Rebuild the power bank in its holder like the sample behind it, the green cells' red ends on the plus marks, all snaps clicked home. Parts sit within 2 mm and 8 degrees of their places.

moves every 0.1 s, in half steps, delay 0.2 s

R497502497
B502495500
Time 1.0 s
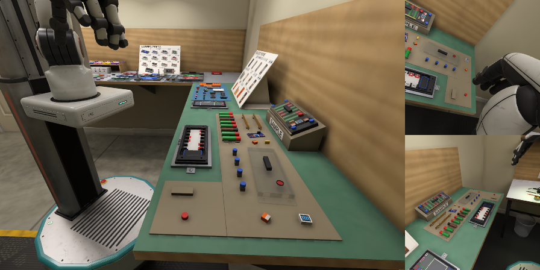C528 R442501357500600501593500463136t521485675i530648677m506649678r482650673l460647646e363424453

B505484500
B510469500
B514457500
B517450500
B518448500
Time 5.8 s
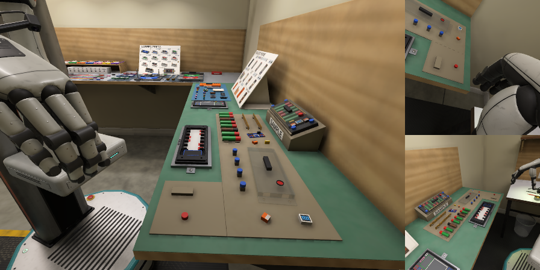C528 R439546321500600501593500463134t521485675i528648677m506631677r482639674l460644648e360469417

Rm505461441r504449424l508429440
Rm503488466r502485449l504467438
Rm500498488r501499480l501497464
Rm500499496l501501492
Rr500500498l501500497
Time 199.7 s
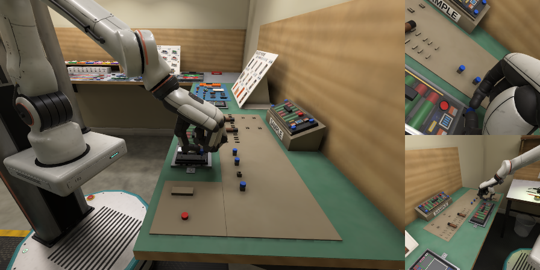C528 R500573359500600500600500499000t524551654i526579656m509563589r486560580l469559573e382465389

R500506497501498502500
R500508497
R500510497
R500510497
R500512497
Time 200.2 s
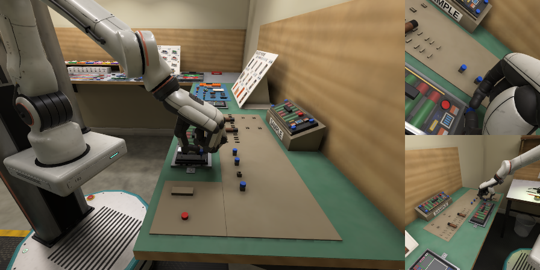C528 R500574359499600501600501500000t524551654i526579656m509563589r486560580l469559573e383465389

R500512497
R500512497
hold
hold
hold
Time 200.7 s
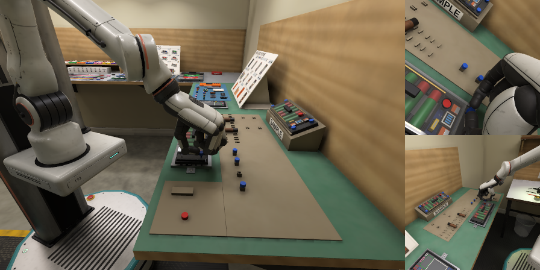C528 R500575359499600501600501500000t524551654i526580656m509563589r486560580l469559573e383465389

Rt502517492i503484491
Rt504523488i505478486
R499516498t504524488
R499522498i505477486m500501500
R497528500r499501499
R496532498
R494538499
R494540499
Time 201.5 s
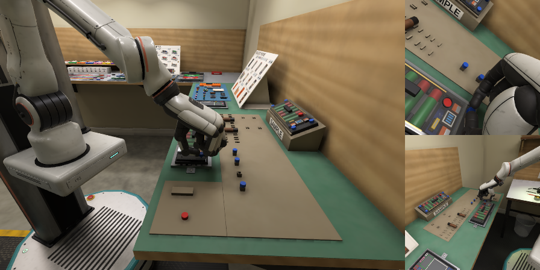C528 R500576359500600501600500500000t524551654i526580656m509564589r486560580l469559573e384466389

R494534499
R494532499
R496524501
R497516500
R500510500
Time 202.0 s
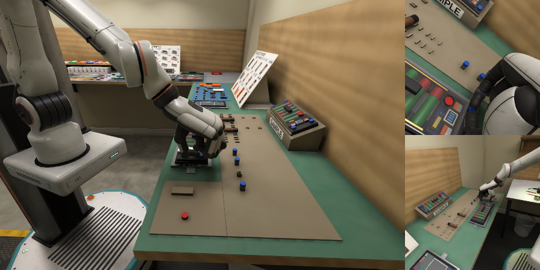C528 R500577359501600501600499500000t525551653i526580655m509564589r485561579l469559573e384466388

R502504499
R502504499t503525487
hold
hold
Rt502513494i503487493
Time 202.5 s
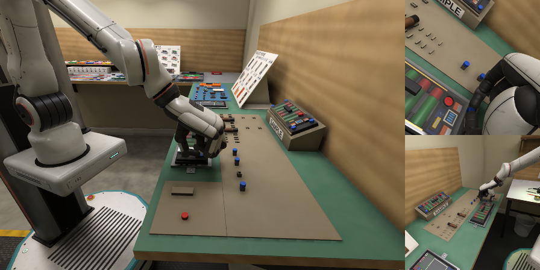C528 R500577359499600501600501500000t524551654i526579656m509564589r485561579l469559573e384466388

Rt500499500i500499500l500500501
Ri500501500l500500501
Rt500498500i499502500l501500500
Rt500498500i499502500l501500500
Rt500497500i499503500
Rt500493501i499509500m500498506r500498505l501498503
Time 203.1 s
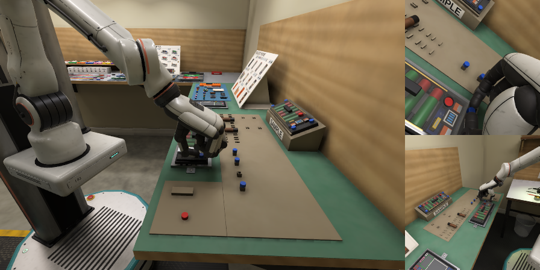C528 R500577359499600501600501500002t524549654i526581656m509564589r485561579l469559573e384466388

R500504497i498510500m500499508l500499505
Rt500498500i499509500m500500508r500498510l501497507
Ri500502500m499500508r500499507l501499503
R500496497i500498500m499499507r500500505l501500502
R500480497m500499506r500500503l501500502
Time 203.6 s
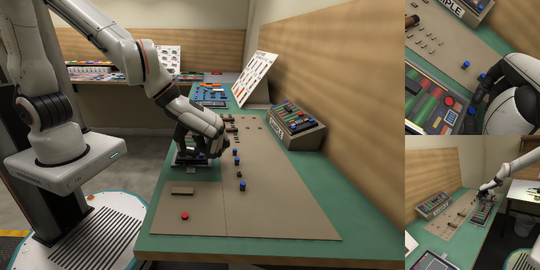C528 R500577359499600501600501500013t524543654i524592656m509563598r485558588l469557579e384466388

R513474487m500500503r500500503
R530480467m500500502l500500502
R549490446501502502500i500499500r500499502l500500502
R564498431l500500502
R572504421500504500500
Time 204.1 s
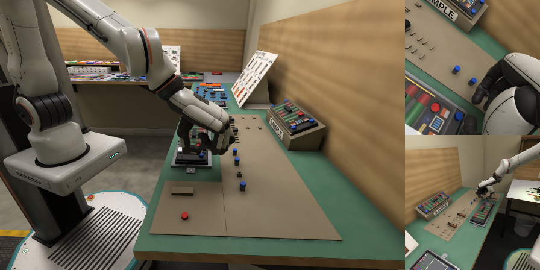C528 R506572353499600501600501499010t524544654i525590656m509562605r486558593l469557582e388467386

R574506417499504498500l501499501
R566510426l501499501
R550518445
R533520465
hold
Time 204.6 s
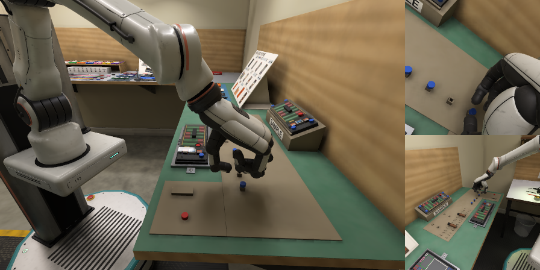C528 R522573335498600502600502498010t524544654i525590656m509561605r486557594l469555584e404472376

R503504497497502497500
R500502500499502498500
R502504499
hold
R502510496
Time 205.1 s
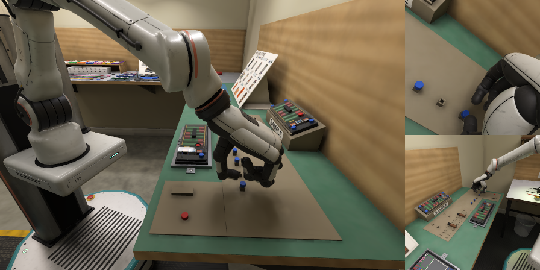C528 R525574333499600501600501497010t524544654i525590656m509561605r486557594l470555584e408475374

R503522497
R503530497499500498500
R502526499
R500518497
hold
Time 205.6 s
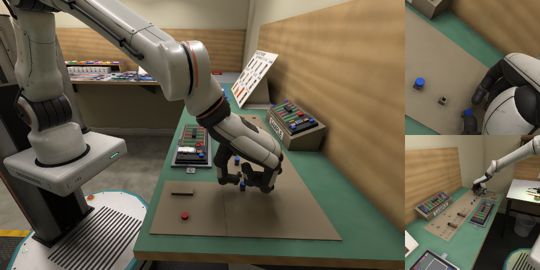C528 R525578333500600500600500497010t524544654i525590656m509561605r486557594l470555584e409475373

hold
hold
Rt500504500i500495500
hold
Ri500495500
Rt500503500i500495500
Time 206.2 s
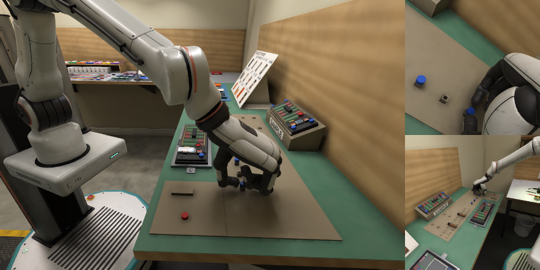C528 R525579333500600500600500497007t524546654i525588657m509561605r486557594l470555584e409476373

Ri501495500
Rt500503501i501495500
Rt500498501i501495500
Rt500499500i500499499
Rt501504497i501496497m500500498r500500498l501500499
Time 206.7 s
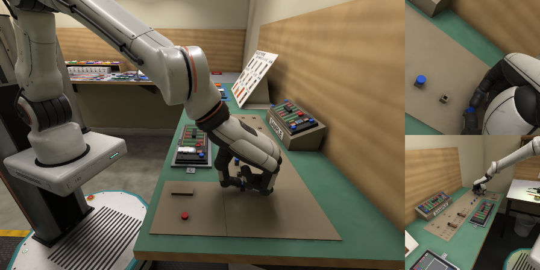C528 R525579333500600500600500497000t524550655i526581657m509562605r486557594l470555584e409476373

Rt501510495i501493495m500499495r500500496l501501496
Rt502512495i502490495r500500496
Rm500500495r500500496l501501496
Rt502511496i502490496m500500495r500500496l501501497
Rr500501496l501501497
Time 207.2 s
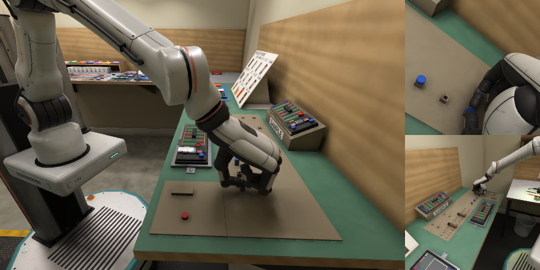C528 R525579333500600500600500497000t524551654i527579656m509561600r486557589l470556580e409476373

Rt502511495i501489495m500500496r500501496l500501497
Rm500500496r500501496l500501497
R502502499
R502498499503500500500t502512495m500501496r500501496l500501497
R502496499
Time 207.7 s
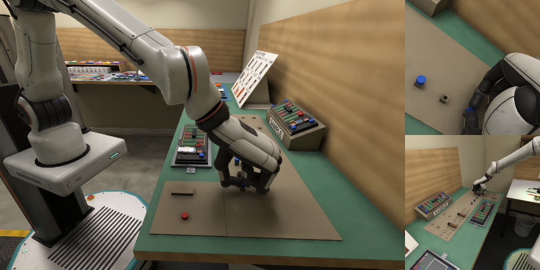C528 R525579333500600500600500497000t524551654i526579657m509561594r486558584l469558575e409476373

R500498497
Rm500502498r499502498l500501499
hold
hold
R502508499
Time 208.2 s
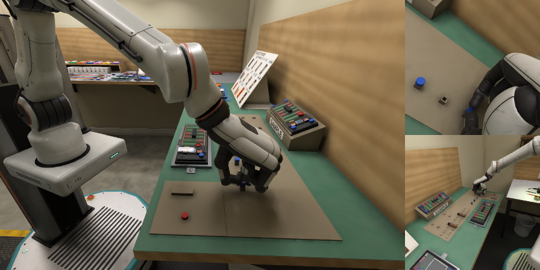C528 R525578333500600501600500497000t524551654i526579657m509564589r486560580l469560573e409475373

R502512499
R502512499
hold
hold
Rt501509496i501492496r500501499
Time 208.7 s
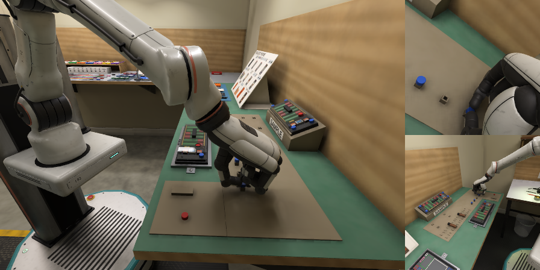C528 R525579333500600501600500497000t524551654i526579657m509564589r485560580l469560572e409476373

Rt500503499i500497499r500501500
Rt500499500i500501500r500499500
Rt500499500i500501500r500499500
Rt501498500i500502500
Rt501498500i500502500
Rt500494500i499507499m500499503r500500502l500499502
Rt500493500m500499508r500497504l500500504
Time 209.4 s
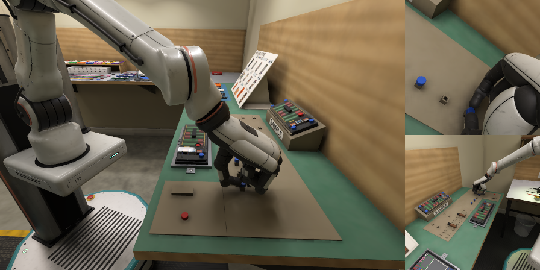C528 R525579333500600501600500497002t524549654i526581657m509564589r486559580l469560572e409476373

Rt500497500m500497511r500498508l500498505
Rt500501500m500498510r500499506l501497508
Rm500500503r500500504
Rm500500503r500500503l501499503
Rm500500503r500500503l501500502
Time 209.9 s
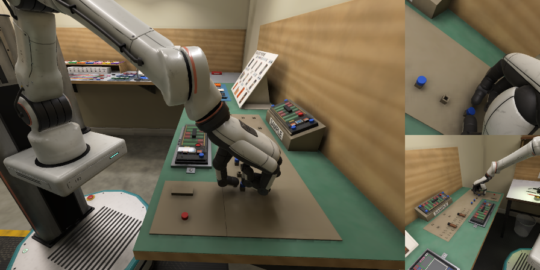C528 R525579333500600501600500497008t524545654i525588656m509561601r486557588l469556581e409476373

Rm500500503r500500503l501500502
Rm500501503r500500503
Rr500500503l500499501
Rl500499501
Rt500502500i500498500
Rt500504500i500495500
Rt500504500
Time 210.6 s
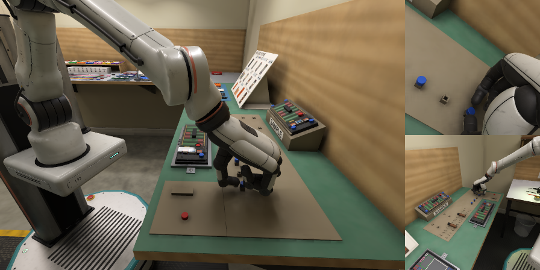C528 R525579333500600501600500497008t524545654i525588656m509561605r486557593l469556584e409476373

Rt500503500i500495500
Rt500503500i500495500
Rt500498500i500495500
Ri500495500
Rt500502499i500498499
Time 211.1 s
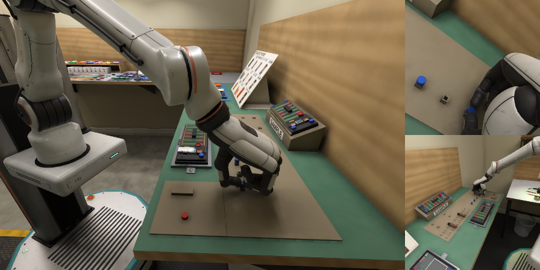C528 R525579333500600501600500497001t524550655i526582657m509562605r486557594l469555585e409476373

R500504497t501509497i501495497m500500497r500501497l501501497
Rt502512495i502491494m500500495r500500496l501501496
Rt502511495i502490494r500500496
Rt501511495i502489494m500500495r500500496l501501496
Rt501511496i502489495m500500496r500500496
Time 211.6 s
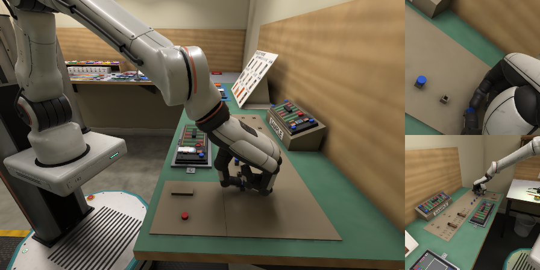C528 R525579333500600501600500497000t524551654i526579656m509562601r486557590l470556581e409476373

Rm500500496r500501496l501501497
Rm500500496r500501496l500501497
R500500497m500500496r500501496l500501497
R500496497m500500496r499501496l500501497
R502496499m500501496r499501497l500501497
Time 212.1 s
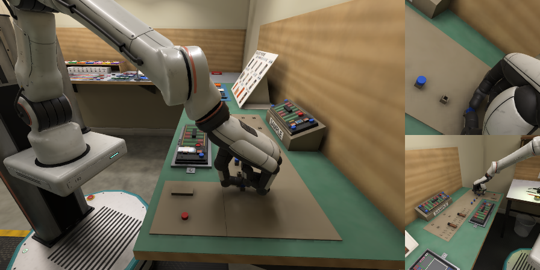C528 R525579333500600501600500497000t524551654i526579656m509562595r486558584l470558576e409476373

hold
Rt502512494i502489494m500502498r500502498l500501498
hold
Rt502508496i502492496m500501498r500502498
R500508497t501506498i501495498r499502498l500500499
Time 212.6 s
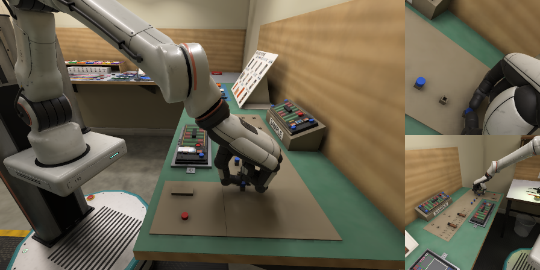C528 R525578333500600501600500497000t524551655i526579656m509564589r486560580l469560572e409475373

R500512497r499501499
R502512499t502507497i501494497
R502512499t502508496i501492496m500500501l501500501
Rt502509496
Rt502511495i502490495
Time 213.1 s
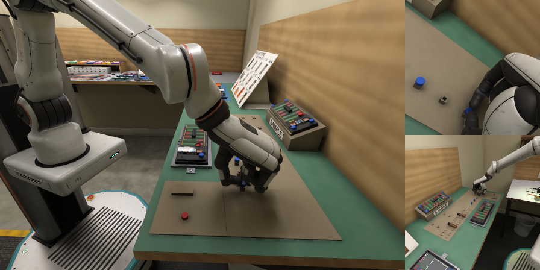C528 R525578333500600501600500497000t524551654i526579656m509564588r485561579l468560571e409475373

Rt502509497i502492497
Rt501503499i501497499l500499500
Rt500499500i500501500l500500499
Rt500498500i499502500l500501500
Rt500498500i499503500l500501500
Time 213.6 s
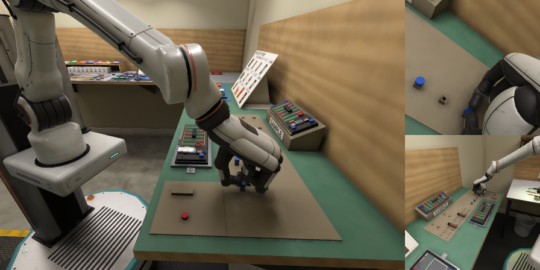C528 R525578333500600501600500497000t524551654i527579656m509564589r485561579l468559572e409476373

Rt500497500i499503500
Rt500494501i499508500m500499502r500499502l501499502
Rt500493501m500499508l502497506
Rt500497500m500497511r501497509l502495506
Rt501501500m499498511r500498505l501498505
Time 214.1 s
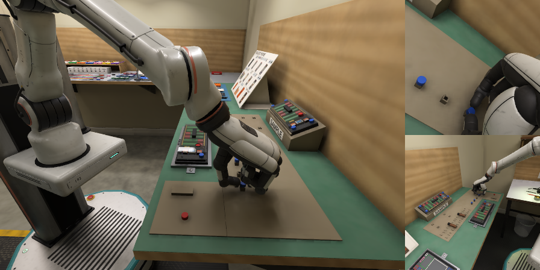C528 R525579333500600501600500497009t524544655i525587656m509563592r485560581l468559574e409476373

Rm499500508r500498509
Rm500500503r500499507l501500502
Rm500501503r500499506l501500502
Rr500500503l501500502
Rl500500502
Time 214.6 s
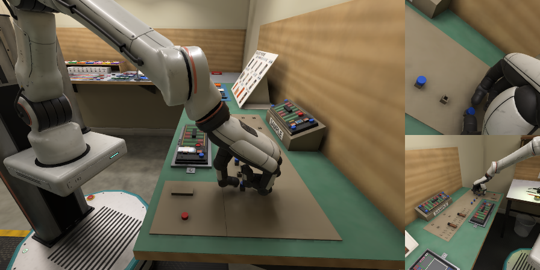C528 R525579333500600501600500497009t525545655i525589657m509561603r486557592l469556580e409476373

Rl500500502
Rl500500502
Rt500502500i500497500l501499503
Rt500505500i501495500
hold
Ri501495500
Rt500498500i500495500
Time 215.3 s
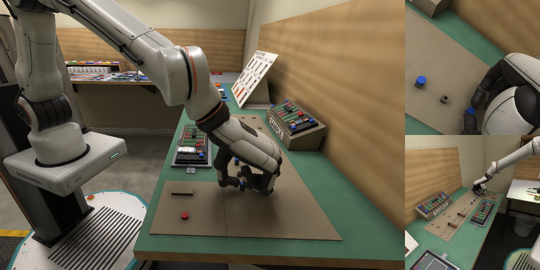C528 R525579333500600501600500497004t525548655i526585657m509562605r486557594l470555585e409476373

Ri500495500
Ri500498500
Rt500505498i500497498m500500499r500500499l500500499
Rt501510496i501493495m500500495r500500496l501500496
Rt501513495i502490494l501501496
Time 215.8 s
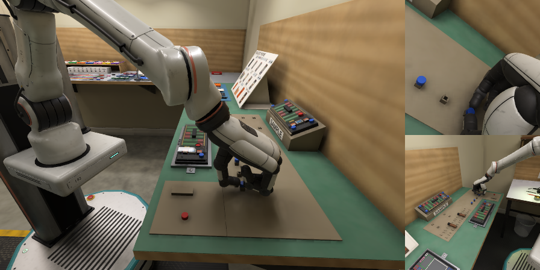C528 R525579333500600501600500497003t524547655i526580657m509562605r486557594l470555585e409476373

Rt501510496m500500495r500500496l501501496
Rt501511496i502490496m500500496r500500496l501501496
Rm500500496r500500496
Ri502489495m500500496r500501496l501501497
Rm500500496r500501496l500501497
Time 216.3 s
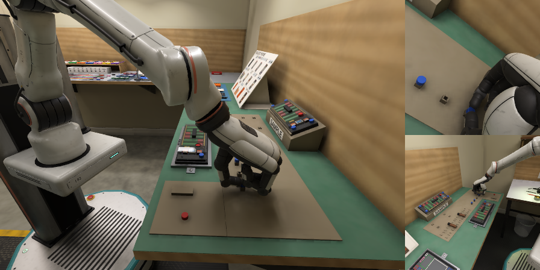C528 R525579333500600501600500497000t524551654i526579656m509562598r486557588l470556579e409476373

R500500497m500500496r500501496l500501497
R500496497t502511495m500500496r500501496l500501497
R500496497
Rm500501497r499502498l500501498
hold
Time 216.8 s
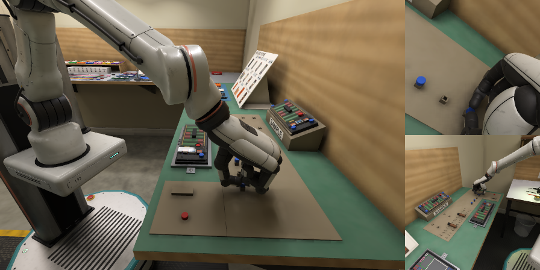C528 R525578333500600501600500497000t524551654i527579656m509562591r486558582l470558574e409475373

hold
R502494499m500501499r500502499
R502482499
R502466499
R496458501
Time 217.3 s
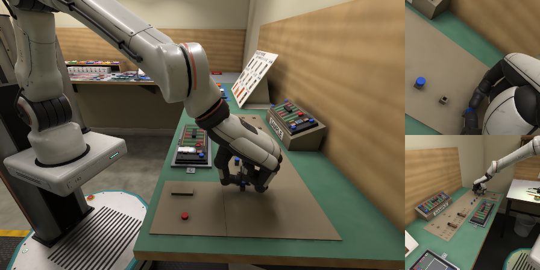C528 R525578333500600501600500497000t525551654i527579656m509563589r486560580l469559572e409475373

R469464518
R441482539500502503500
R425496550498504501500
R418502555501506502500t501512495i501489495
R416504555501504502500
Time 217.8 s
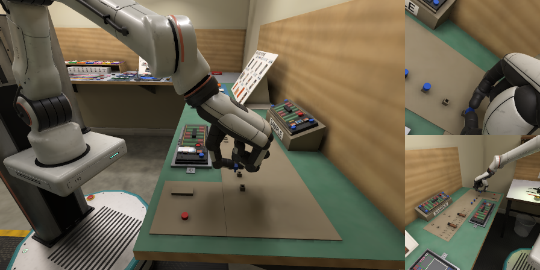C528 R517568339500600501600500495000t525554653i527575655m509564588r486561580l469559572e396469381

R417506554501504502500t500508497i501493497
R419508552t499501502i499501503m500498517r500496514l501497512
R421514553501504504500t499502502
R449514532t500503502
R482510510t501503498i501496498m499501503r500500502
